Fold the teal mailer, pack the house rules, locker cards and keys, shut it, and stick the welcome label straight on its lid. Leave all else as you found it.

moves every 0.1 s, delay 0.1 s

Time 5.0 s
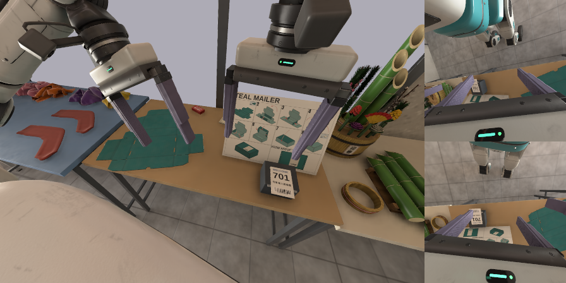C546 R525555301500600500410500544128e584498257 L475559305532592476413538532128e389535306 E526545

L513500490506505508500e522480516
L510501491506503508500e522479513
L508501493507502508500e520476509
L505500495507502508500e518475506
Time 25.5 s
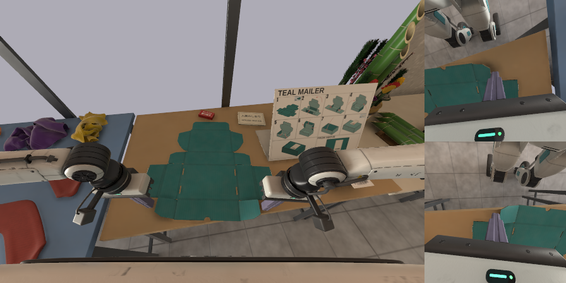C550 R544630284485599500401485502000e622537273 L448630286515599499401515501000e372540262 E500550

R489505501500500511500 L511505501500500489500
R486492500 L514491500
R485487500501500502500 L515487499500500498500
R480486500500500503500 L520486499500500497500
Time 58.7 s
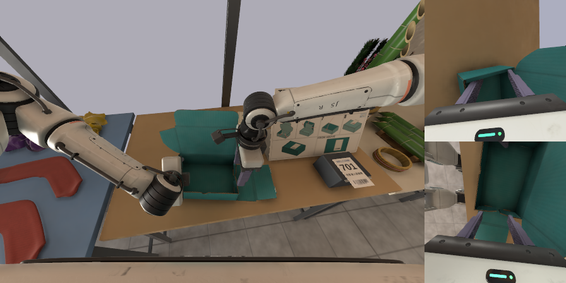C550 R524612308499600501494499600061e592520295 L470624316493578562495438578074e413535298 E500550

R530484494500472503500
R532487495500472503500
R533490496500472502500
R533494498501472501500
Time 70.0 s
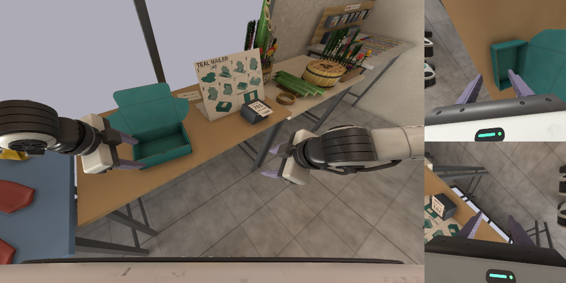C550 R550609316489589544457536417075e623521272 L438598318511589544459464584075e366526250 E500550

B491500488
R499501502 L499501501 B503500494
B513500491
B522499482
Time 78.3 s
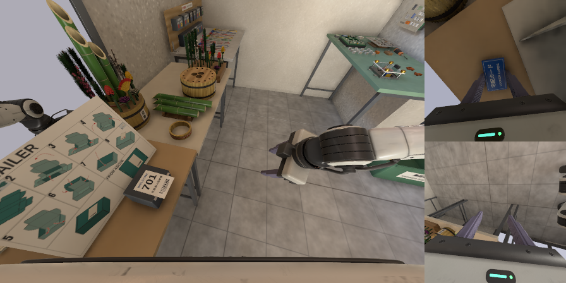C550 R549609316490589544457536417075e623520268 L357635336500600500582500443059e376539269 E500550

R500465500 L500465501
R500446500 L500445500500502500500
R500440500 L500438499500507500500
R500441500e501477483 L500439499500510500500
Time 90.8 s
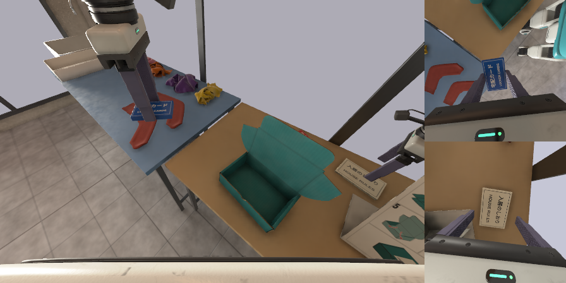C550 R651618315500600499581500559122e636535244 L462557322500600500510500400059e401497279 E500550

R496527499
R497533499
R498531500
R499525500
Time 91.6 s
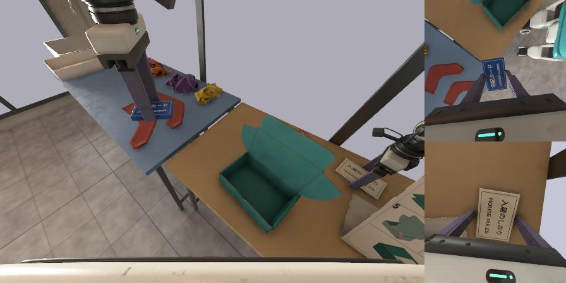C550 R650636315500600499580500559122e635539248 L462557322500600500510500400059e401497279 E500550

hold
hold
R500500500500501500477
hold
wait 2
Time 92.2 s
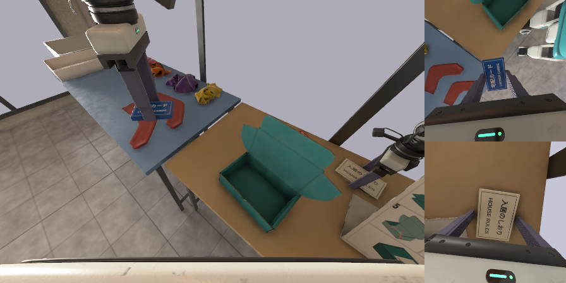C550 R650636315500600500581500559122e635539248 L462557322500600500510500400059e401497279 E500550

hold
hold
R499495500
R497474500500500500493
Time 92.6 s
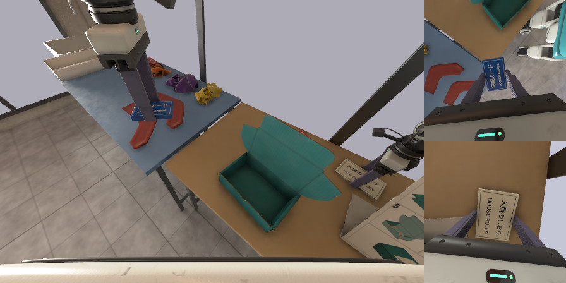C550 R650636315500600499581500559105e635539248 L462557322500600500510500400059e401497279 E500550

R493451500500498500504
R484442498500488500500
R475443497500479500500
R469447496500475500500
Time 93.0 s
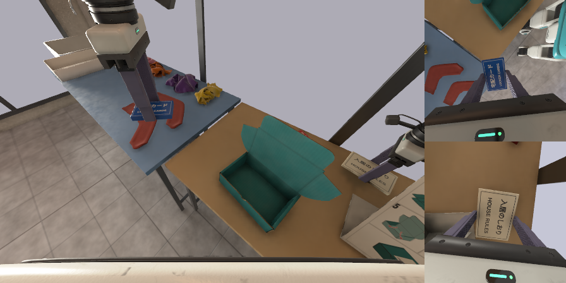C550 R646619315501600500576500565105e637536242 L462557322499600500510500400059e401497279 E500550

R466449496499474501500
R465449495499473501500
R464449496499473500500
R464449496499474500500
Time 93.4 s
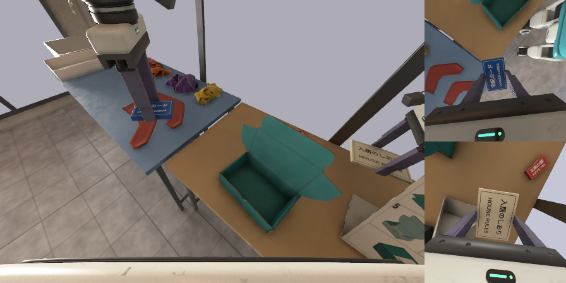C550 R632596313500600501546499589105e637534238 L462557322499600500510500400059e401497279 E500550

R464449496499474501500e496485511
R464450495499474501500e496482513
R463450494499473500500e495484516
R458457490499472500500e495486515
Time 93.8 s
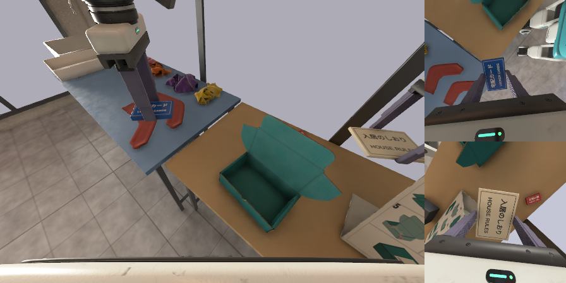C550 R617574311500600500509499600105e636528241 L462557322499600500510500400059e401497279 E500550

R454465485499472501500e495486512
R450477478499472501500
R448488472500472501500
R446495469500473501500
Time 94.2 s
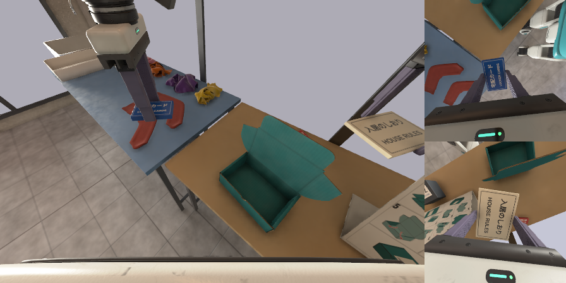C550 R598559304501600500467500595105e634523247 L462557322499600500510500400059e401497279 E500550

R446499468499474501500
R446500467499474501500
R446501467499474501500e490482516
R446501467499474501500e485477520
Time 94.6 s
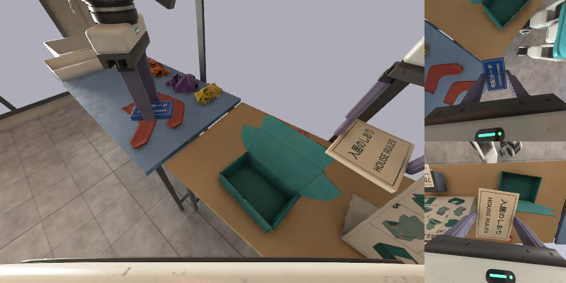C550 R575557290501600501433500574105e632519251 L462557322499600500510500400059e401497279 E500550

R446501468498474501500e480475526
R445505470498472501500e475476532
R447512475499470502500e471480534
R459528491499468502500e475496534
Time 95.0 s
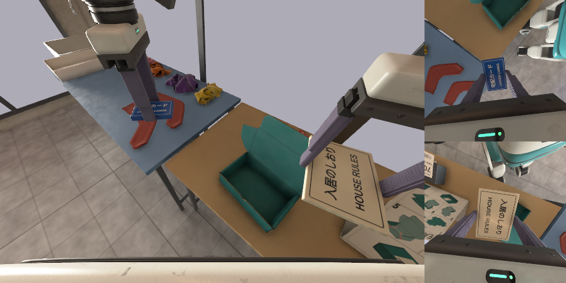C550 R553558277502600501409501542105e623508262 L462557322499600500510500400059e401497279 E500550

R474543509498467502500e482514531
R487551523498469501500e491527526
R495553529500472501500e498532518
R498554531501474501500e500535514
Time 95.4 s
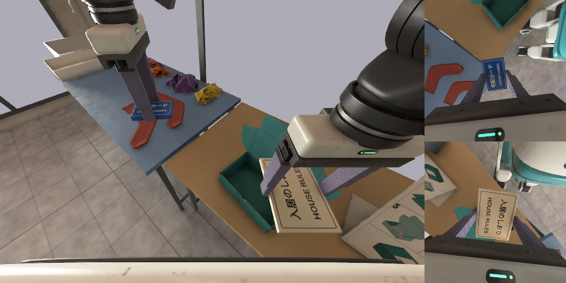C550 R541574278501600499400501495105e615511275 L462557322500600500510500400059e401497279 E500550

R499554532501475501500e500533511
R499554533500474501500e498531510
R500553532500475501500e496529509
R500546527501479500500e496523508
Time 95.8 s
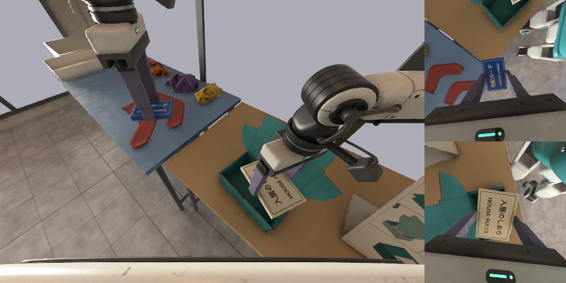C550 R540597292501600499410500457105e614525281 L462557322499600500510500400059e401497279 E500550

R500536521501483500500e496517506
R500521512501490501500e498509502
hold
hold
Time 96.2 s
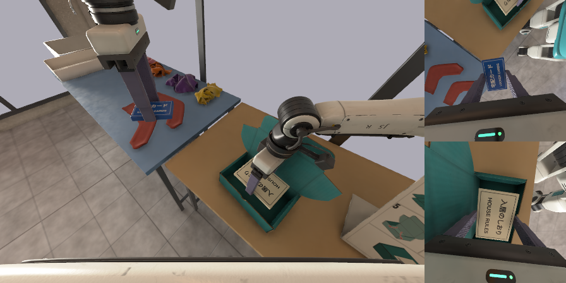C550 R540613300500600499423500436105e612533283 L462557322500600500510500400059e401497279 E500550

hold
R500517500
R499533499
R499540498
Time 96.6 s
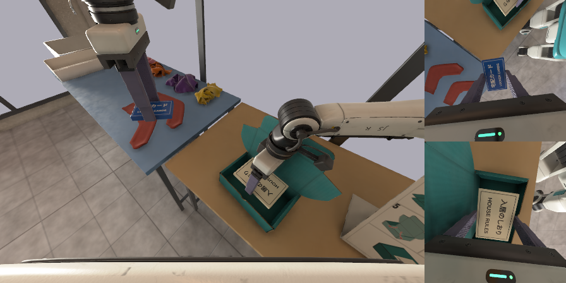C550 R540615301500600500423500436105e612534284 L462557322500600500510500400059e401497279 E500550

R500538499
R500532500
R500525500
R500514500
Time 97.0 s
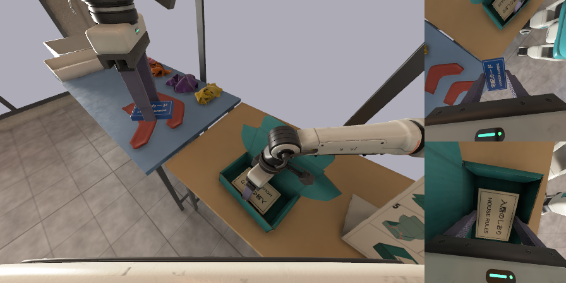C550 R540632300500600500423500436105e610543285 L462557322499600500510500400059e401497279 E500550

hold
hold
hold
R501501498499500499510
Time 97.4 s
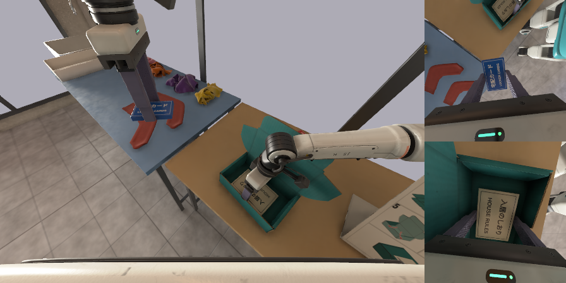C550 R540635301500600501423500436105e610545285 L463557322500600500510500400059e401497280 E500550

R501501498499500499505
R501501499
hold
R501501499499500500497
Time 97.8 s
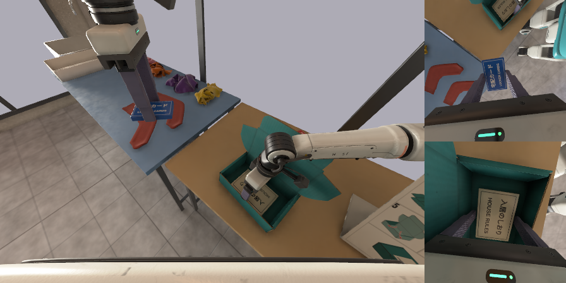C550 R540635301500600500423501436110e609545286 L462557322500600500510500400059e401497280 E500550

hold
R501496499
R500475499
R500451500500501500500
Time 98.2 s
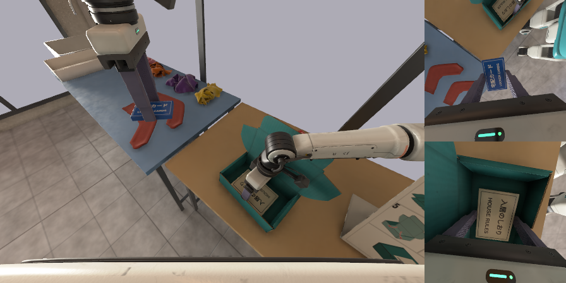C550 R540635301500600500423500436107e610544285 L462557322500600500510500400059e401497280 E500550

R500440500501504500500e506468496 Le500500500
R500439500501509500503 L503501499500503500500
R500439501501518500500 L516512497500516500500
R500440501501527499500 L529523494500530500500
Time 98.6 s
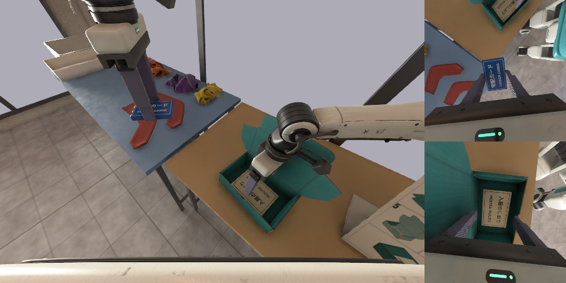C550 R540611301500600501419501441107e612532283 L463557322500600500508500400059e401497280 E500550

R501440501502532499500e498468496 L536528493500537500500
R501440500502533499500e497466495 L537527493500539500500
R501440500502533500500e495467494 L536528492500539500500
R502441502502533500500 L537528492500538499500
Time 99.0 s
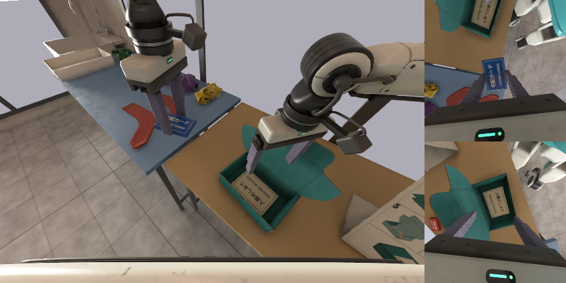C550 R540585301502600504402503482110e612519281 L477568319499600500458500409059e409502287 E500550

R508447509503535500500 L537528493500538499500
R517455516503536500500 L536527493500538499500e529515515
R529470526503536502500 L537527493500538500500e530514513
R539485534504535504500 L536528493500538500500e532516512
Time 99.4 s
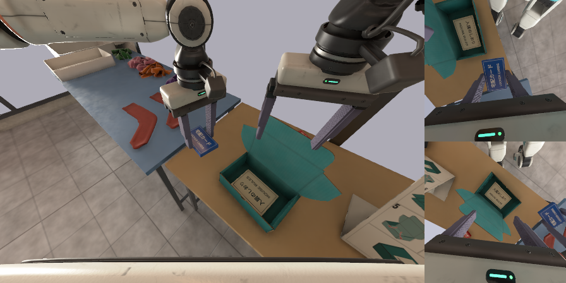C550 R544562305505600507406502533110e611508277 L493580316500600500415500447059e421508295 E500550

R544495539504534504500 L537528493500538500500
R545499541504532504500 L536528492500538500500
R545500541504531504500e511506489 L536527493500539499500
R546502540504532503500 L536527493500539499500
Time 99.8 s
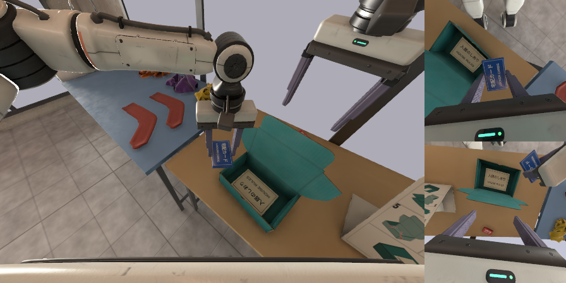C550 R562557321502599510435494575110e618511271 L509593312499600500400499502059e436516300 E500550

R546505541505533503500 L536527493500538499500
R544512540505533504500 L536527493500537500500e536517499
R540523537503534505500 L533525493500534500500
R536534532502534506500 L527520494501529499500
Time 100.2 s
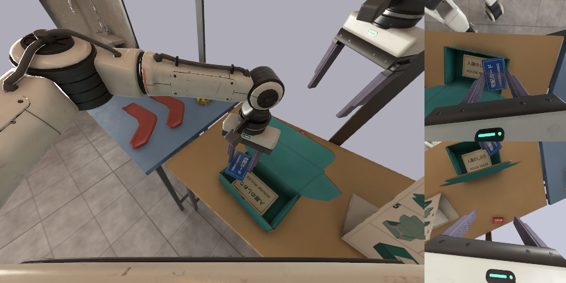C550 R581559338502599514479487597110e621513269 L525604309499600499417500556059e451525301 E500550

R531543528501533507500 L515512497501517499500
R527549525501532507500
R525552523501531507500
R523552523501531507500
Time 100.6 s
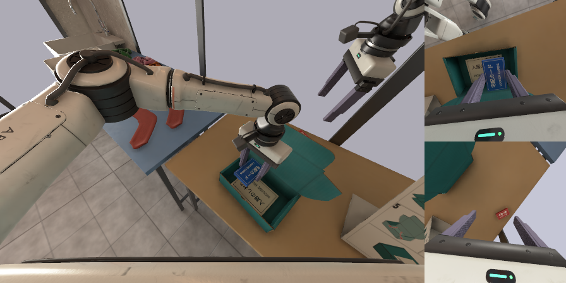C550 R595577350499599514530487594110e622521271 L532610308500600501436499577059e459530300 E500550

R524552523501531507500e496515509
R524551523501530507500e494517511
R524551523501531507500
R522551523501530507500
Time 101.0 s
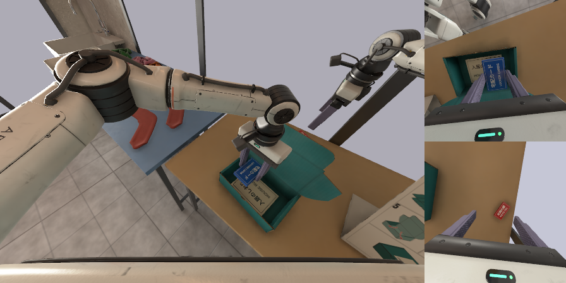C550 R606598360495599516571493570110e620529275 L532610308500600501435500576059e459530300 E500550

R519542520501525505500
R513531515501518504500
R506517508501509502500
R502506503501503500500
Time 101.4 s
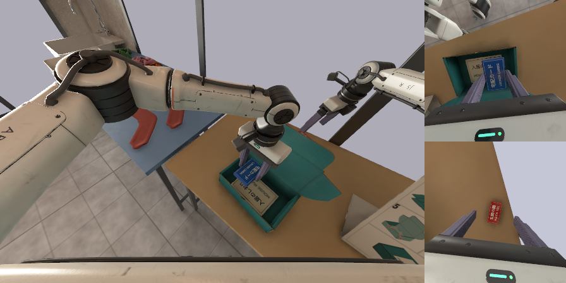C550 R615616368492598518592500538110e614538282 L532610308500600500435500576059e458530300 E500550

R500501501
hold
hold
hold
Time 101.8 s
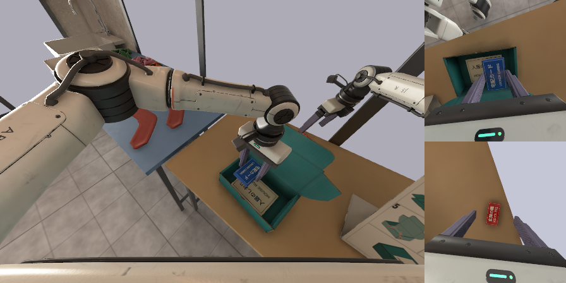C550 R615618369493598519593500536110e614539282 L532610308500600500435500576059e459530300 E500550

hold
L501500501
hold
hold
hold
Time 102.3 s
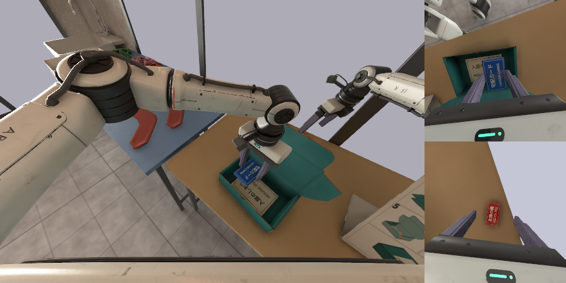C550 R615618369493598519593500536110e614539282 L532610308500600500435500576059e459530300 E500550

R497513499 L499516500
R494526498500501500500 L498533500
R495533498 L499540500500501500500
R497531499 L500538500
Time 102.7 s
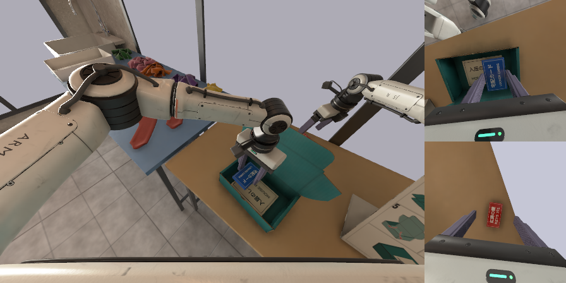C550 R614625368493598519594500535110e613541282 L532620308500600500435500576059e459534300 E500550

R499525499 L500533500500500500500e505516498
R500518500 L500525501
R500509500 L500514500
R500503500
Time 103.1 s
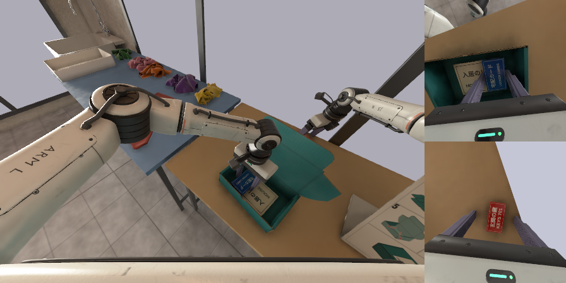C550 R613635368493598519594500535110e611547283 L532633308500600500436500577059e461542299 E500550

hold
hold
R501500500500500500460 L500502500500500500527
R500500500500500500460
R500500501500500500460
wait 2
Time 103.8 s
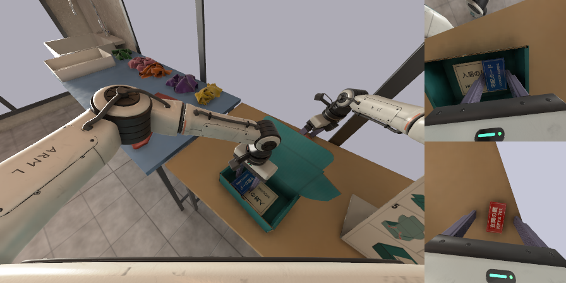C550 R613635368493598519594500535110e611547283 L532633308500600500436500577062e461542299 E500550

hold
hold
L500499500
R500500500500500500460
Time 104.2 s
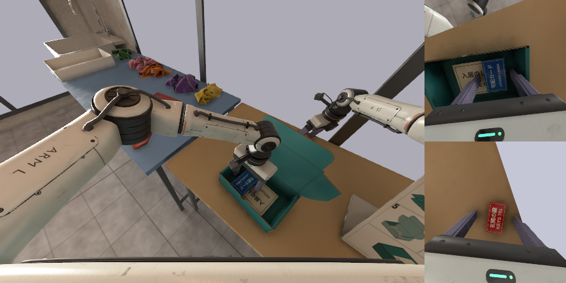C550 R613635368493598519594500535094e611547283 L532633308500600500436500577086e461543299 E500550

R500500500500500500465
hold
hold
hold
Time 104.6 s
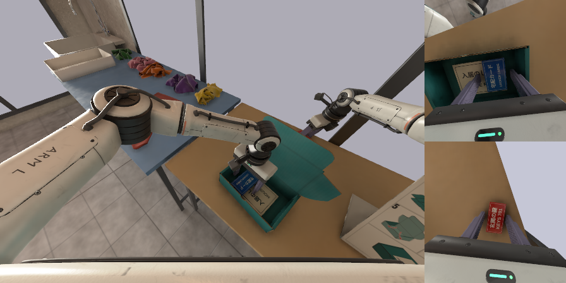C550 R613635368493598519594500535050e611547283 L532633308500600500436500577086e461543299 E500550

hold
R499487498 L499487499
R498463494 L498465498
R494447486500503500500 L491452494
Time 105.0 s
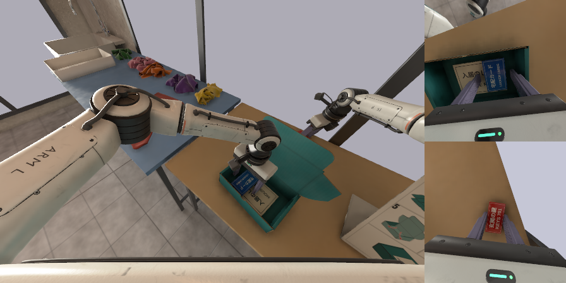C550 R613634367493598519594500535044e612546283 L532631308500600500436500577086e461541299 E500550

R489447475500507500500 L480454487
R485453467500511500500 L468466479e467471504
R483457461499512501500e523479467 L459481473
R483458459499511501500e519482468 L455492469
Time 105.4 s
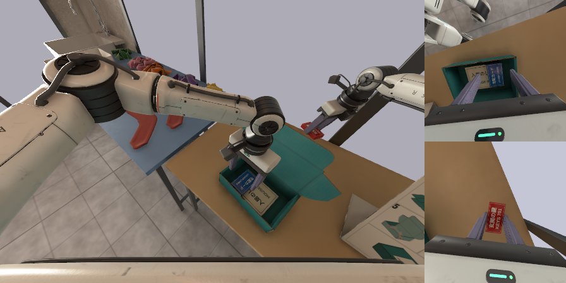C550 R609611358496598521597499526044e624534271 L524612303500600501436499577086e450529301 E500550

R482459459499511501500e516487469 L453498469
R482460459499512501500e513491471 L452501469
R482459459499512501500 L453501468
R482459459498511500500 L463501475
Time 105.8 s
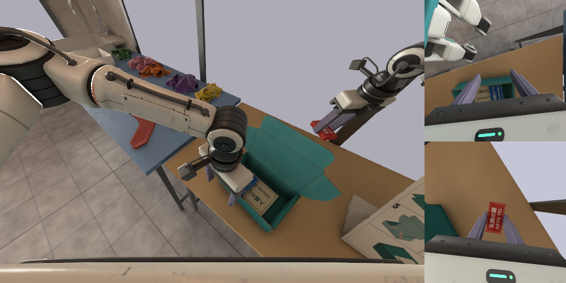C550 R601593341499598522600499509044e631528256 L504610290500600501436499577086e432523301 E500550

R482458459498511500500 L482501488
R483459460499512500500
R483460460499512501500 L500501499
R479461460499512501500
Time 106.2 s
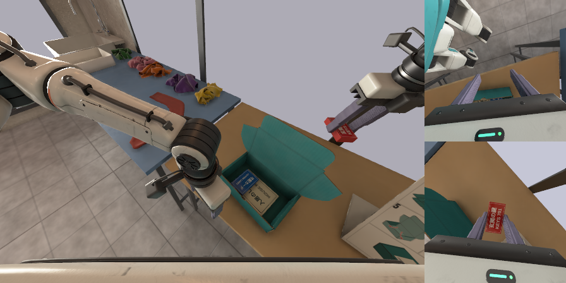C550 R594575323503598522600499492044e634526248 L495610283500600501436500577086e424523300 E500550

R472463461498513500500
R464471464498516500500e492477512
R455481469499522501500e486470520
R448490474499525501500
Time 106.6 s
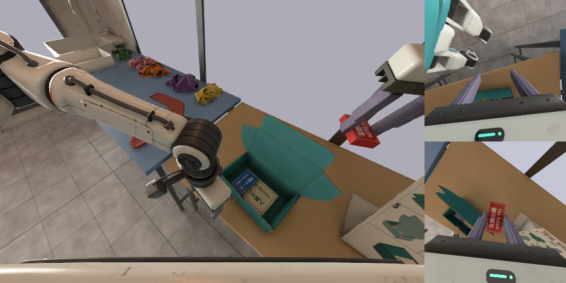C550 R582560306507598521596499471044e633520248 L495610283500600500436500577086e424523300 E500550

R443496479499525501500
R442504482499526501500
R444513482499527501500e457465538
R454527485499522501500
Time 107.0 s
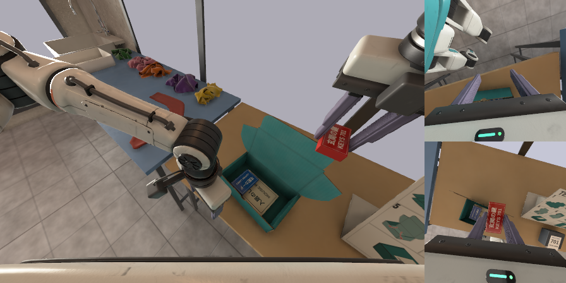C550 R560558296514598517578500438044e621505263 L495610283499600500436500577086e424523300 E500550

R469544490499511501500
R484556495
R494560498
R498561499e496523518
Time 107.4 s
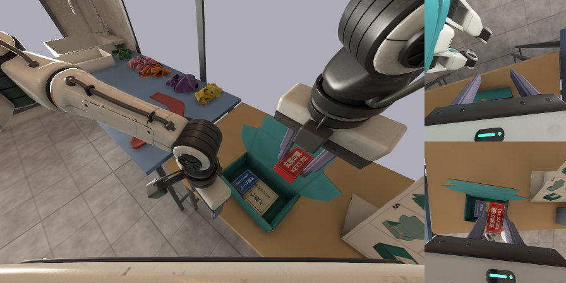C550 R546575292517598513564499423044e609502276 L495610283500600500436500577086e424523300 E500550

R498561500
R499555500
R500547499
R500532499
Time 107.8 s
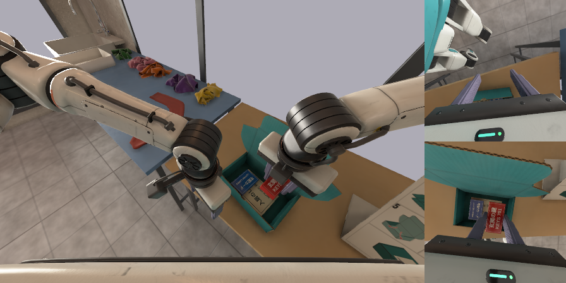C550 R546601292517598513564499423044e606513284 L495610283500600500436500577086e424523300 E500550

R499514500
hold
R500500500
hold
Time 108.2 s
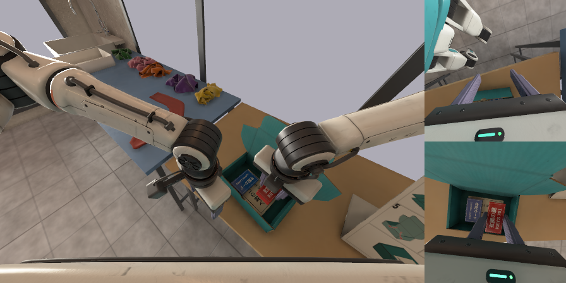C550 R546610292516598513564500423044e605518286 L495610283500600500436500577086e424523300 E500550

R501509499
R501524499e496511506
R500536500e492518510
R500539501e492523510
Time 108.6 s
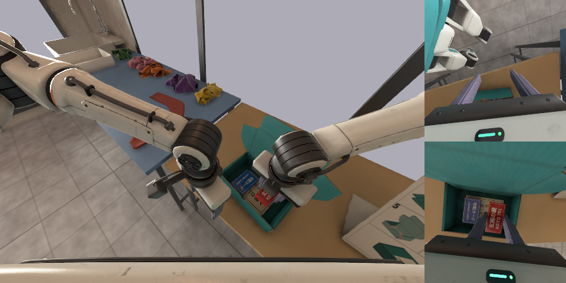C550 R546616292517598513564499423044e604520288 L495610283500600500436500577086e424523300 E500550

R500535500e495526507
R500529500e501527503
R500519499e503523500
R500508500
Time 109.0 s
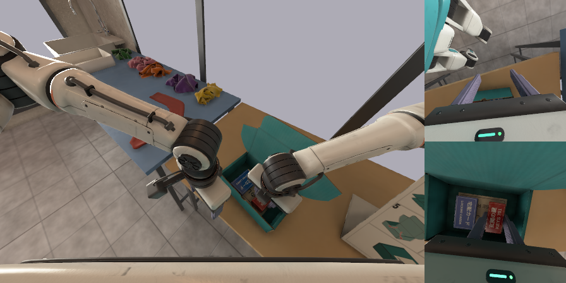C550 R546631292517598513564499423044e602531291 L495610283500600500436500577086e424523300 E500550

hold
hold
hold
R500500500500500500515
hold
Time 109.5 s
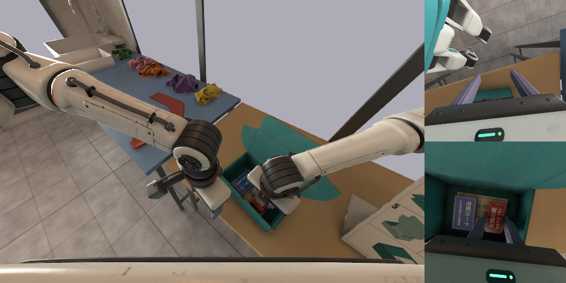C550 R546632292516598513564500423044e603535291 L495611283500600500436500577086e424523300 E500550

hold
hold
R500487500
R500464500
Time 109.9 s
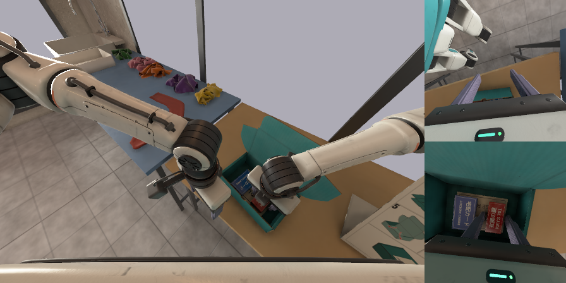C550 R546632291516598513564499423059e603535291 L495611283500600500436500577086e424523300 E500550

R500448500
R500443500e508465488
R500443500e506465487
R500443500e507467485
